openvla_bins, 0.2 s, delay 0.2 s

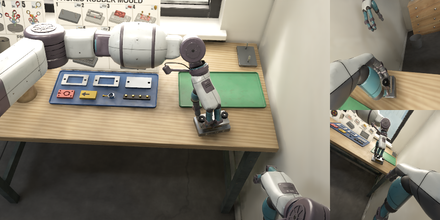R 247 241 749, -1 61 80, 10 -79 60, 119, tips 21 -14 152, 30 130 154, 6 130 155. L 132 25 1052, -2 61 79, -59 -65 48, 34, tips 21 -33 153, 34 -84 155, 10 -91 156. Base. Camera 916, 1 -61 -79

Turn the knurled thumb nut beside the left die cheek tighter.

128 128 128 128 128 128 255 128 128 128 128 128 128 128 128 128 128 128 128 128 114 110 37 128 126 128 128 129 128 128 131 128 128 128 128
